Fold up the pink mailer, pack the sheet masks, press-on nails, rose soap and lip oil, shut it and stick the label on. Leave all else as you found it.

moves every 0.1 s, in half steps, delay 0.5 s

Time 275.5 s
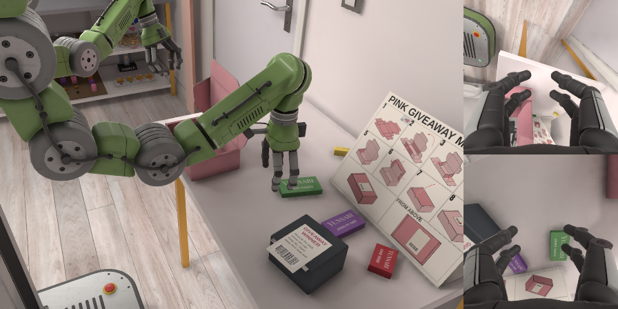C536 R529651433500600500484500599074t519455646i518545647m482544647r482455646e461616403 L450641560535593485566488574031t518524646i518477647m482476646r482524646e392609506

hold
hold
hold
hold
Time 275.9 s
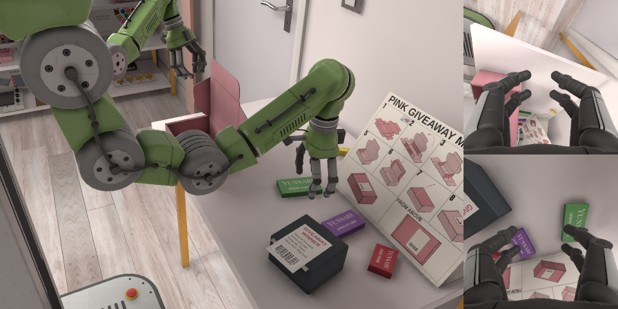C536 R547652428500600500485500599074t519455646i518545647m482544647r482455646e480616397 L469640555534593485566488574031t518524646i518477647m482476646r482524646e412609501

hold
hold
hold
hold
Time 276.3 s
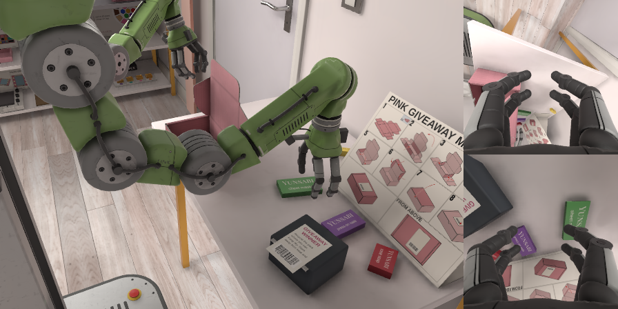C536 R547651428500600500484500599074t519455646i518545647m482544647r482455646e482616397 L469640555535592485566487574031t518524646i518477647m482476646r482524646e414609500

hold
R490514530
R484530561e498508527
R481534572e495502531
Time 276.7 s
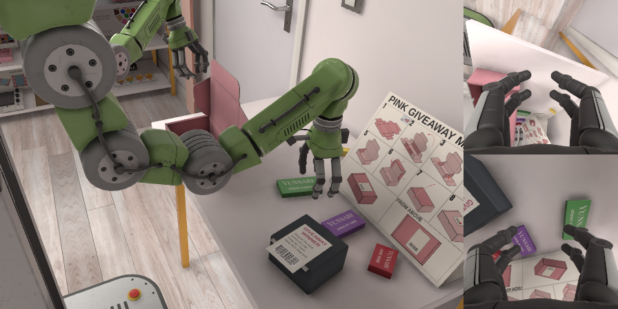C536 R548651428500600500485500599074t519455646i518545647m482544647r482455646e483616397 L470641555535593485566488574031t518524646i518477647m482476646r482524646e414609500

R479534574e495502531
R480536568
R487538559502502499500
R497544537
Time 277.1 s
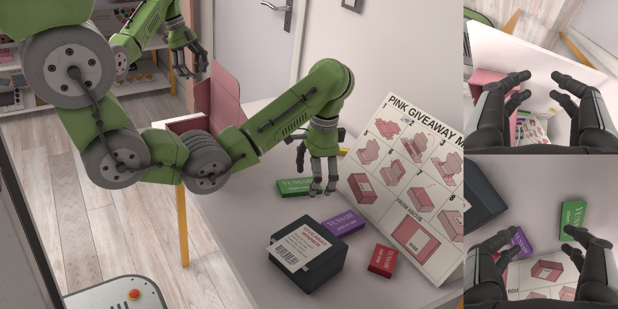C536 R547654433500600500484500599074t519455646i518545647m482544647r482455646e483617398 L469640555535593485566487574031t518524646i518477647m482476646r482524646e414609500

R504550514
R505546501
R503538498t500503500i500498500m500498500r500503500
R501522497t500505500i500495500m500495500r500505500
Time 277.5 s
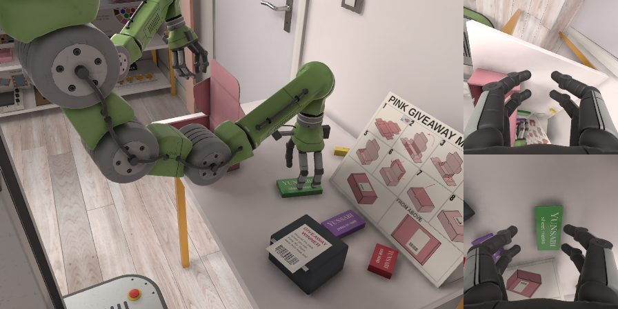C536 R543662449500600499485501599074t519455646i518545647m482544647r482455646e482617405 L469640555535593485566487574031t518524646i518477647m482476646r482524646e414609500

R498508497t500505500r500505500
Rt500505500i500495500m500495500r500505500
Rt500505500i500495500m500495500r500505500
Rt500505500i500495500m500495500r500505500
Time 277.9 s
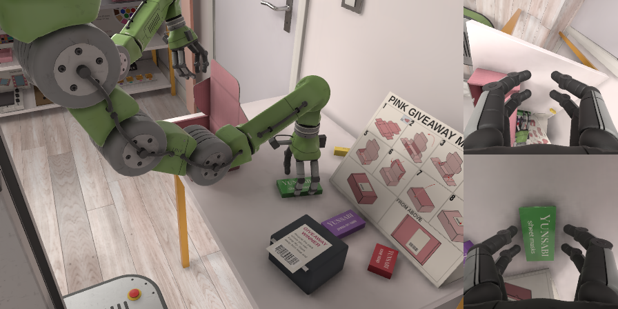C536 R544672452500600500485500599074t519455646i518545647m482544647r482455646e482619407 L469640555535593485566487574031t518524646i518477647m482476646r482524646e414609500

Rt500505500i500495500m500495500r500505500
Rt500505500i500495500m500495500r500505500
Rt500501500i500498500m500498500r500501500
Rt500508498i500487497m500486497r500512498
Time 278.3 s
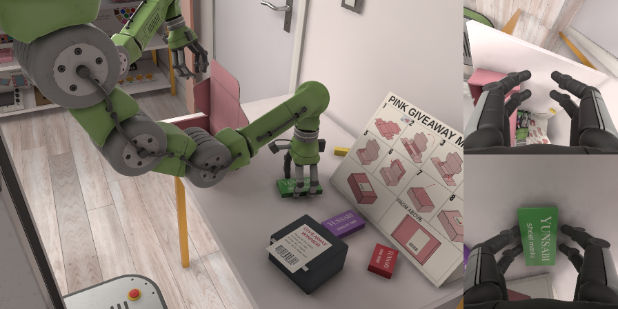C536 R544674452500600500485500599062t519461646i518540647m482539647r482461646e482620407 L469640555535592485566487574031t518524646i518477647m482476646r482524646e414609500

Rt500517496i500475493m500475493r500524494
Rt500522494i500468490m500468490r500531490
Ri500470491m500470491r500531491
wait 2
Rm500470491
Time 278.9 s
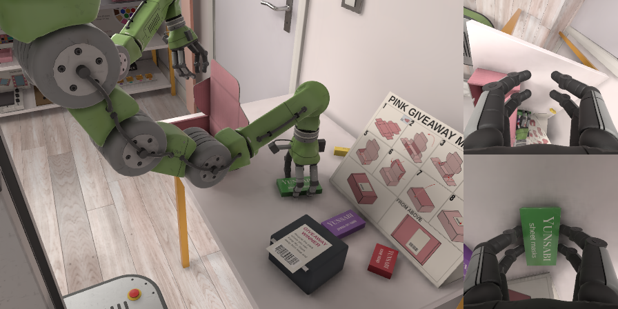C536 R544674452500600500485500599054t519465647i518535647m482535647r482465646e482620407 L469640555535593485566488574031t518524646i518477647m482476646r482524646e414609500

hold
R501498497
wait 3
R498460497
R491424494
R465422481500498500500
R438442467498494501500
R418460458498492501500
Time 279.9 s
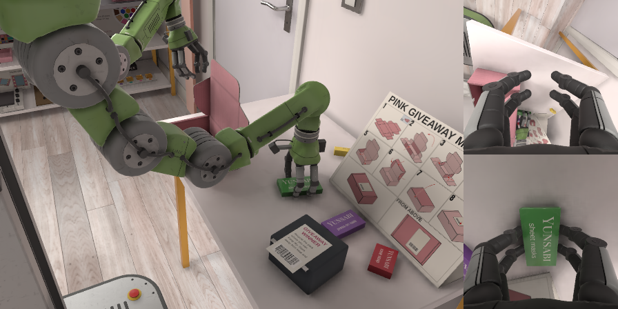C536 R544674452500600500485500599052t519466646i518534646m482534646r482466646e482620407 L469640555535593485566488574031t518524646i518477647m482476646r482524646e414609500

R408472453501492502500
R404480450499492503500
R404482453498492504500
R400482467499492503500
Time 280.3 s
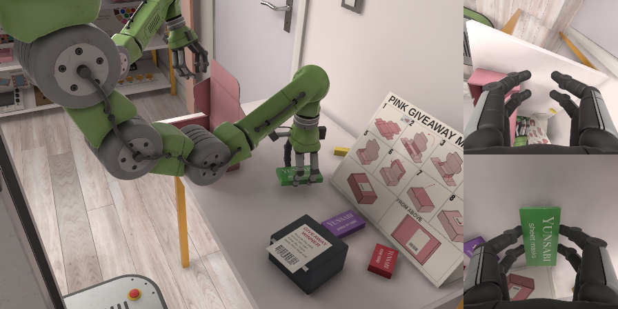C536 R541662450501600500485500599052t519466646i518534646m482534646r482466646e480619406 L469641555535593484566488574031t518524646i518477647m482476646r482524646e414609500

R398482487498490501500
R403488517497490502500
R410492545498490504500
R425496569499490503500
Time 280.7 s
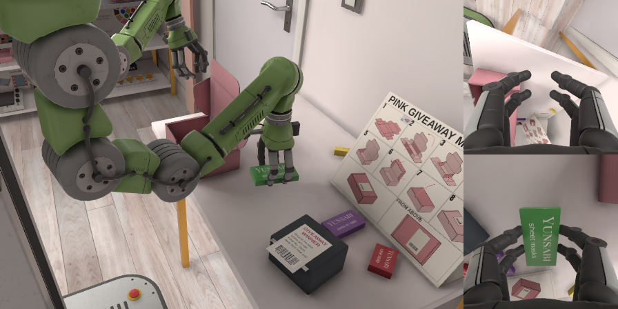C536 R522656441501600501479499598052t519466646i518534646m482534646r482466646e465621396 L469640555535592484566488574031t518524646i518477647m482476646r482524646e414609500

R436498583501492502500
R440498590501492502500
R445498590501492502500
R454496594501492502500
